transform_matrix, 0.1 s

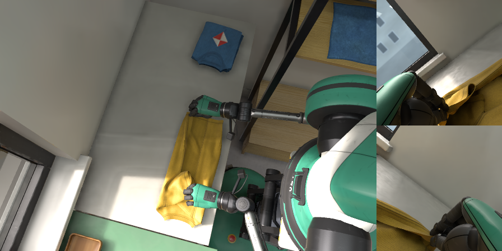R 409 -279 40, 54 -1 -84, 84 -1 54, 0, tips 15 41 125, 21 52 126, 3 48 125, -13 47 121, -27 50 110. L 346 24 54, 50 0 -87, -87 1 -50, 0, tips 14 -42 124, 22 -51 126, 4 -50 125, -12 -47 122, -28 -49 109. Base. Camera 319 168 1199, 8 -32 -94, -97 -24 0
right matrix: 0.017 0.844 0.537 0.409 1.000 -0.011 -0.015 -0.279 -0.007 0.537 -0.844 0.040; gripper: 0.000; thumb: 0.015 0.041 0.125; index: 0.021 0.052 0.126; middle: 0.003 0.048 0.125; ring: -0.013 0.047 0.121; little: -0.027 0.050 0.110
left matrix: -0.010 -0.868 0.496 0.346 -1.000 0.009 -0.004 0.024 -0.001 -0.496 -0.868 0.054; gripper: 0.000; thumb: 0.014 -0.042 0.124; index: 0.022 -0.051 0.126; middle: 0.004 -0.050 0.125; ring: -0.012 -0.047 0.122; little: -0.028 -0.049 0.109
base: 0.000 0.000 0.000

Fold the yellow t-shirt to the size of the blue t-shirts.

right matrix: 0.017 0.839 0.544 0.405 1.000 -0.012 -0.013 -0.280 -0.005 0.544 -0.839 0.037; thumb: 0.022 0.087 0.095; index: 0.018 0.024 0.111; middle: 0.006 0.036 0.118; ring: -0.013 0.048 0.121; little: -0.027 0.049 0.110
left matrix: -0.010 -0.862 0.507 0.339 -1.000 0.008 -0.005 0.024 0.000 -0.507 -0.862 0.048; thumb: 0.022 -0.086 0.096; index: 0.018 -0.023 0.111; middle: 0.005 -0.036 0.117; ring: -0.012 -0.046 0.122; little: -0.027 -0.049 0.109
